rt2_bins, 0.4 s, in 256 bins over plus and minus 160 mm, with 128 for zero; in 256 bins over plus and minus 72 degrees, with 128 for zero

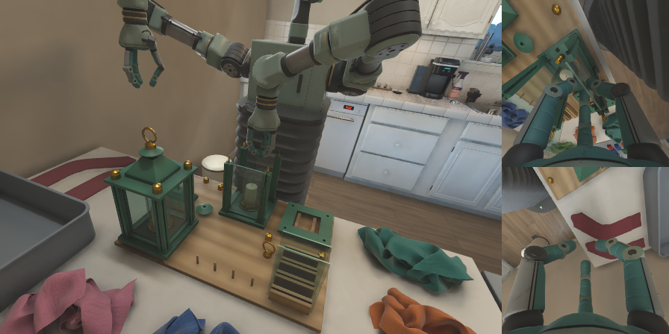R 370 -372 360, 0 0 -100, 55 -83 0, 34, tips 0 -25 146, 22 13 146, -22 13 146. L 309 1 192, -2 1 -100, -100 0 2, 0, tips 0 8 146, 5 -5 146, -5 -5 145. Base. Camera 963 185 530, -83 -27 -50, -36 93 9

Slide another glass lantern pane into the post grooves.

0 128 128 128 128 128 128 193 128 128 128 128 128 128 128 128 128 128 128 126 128 128 128 255 128 146 139 146 116 145 110 116 144 128 128 128
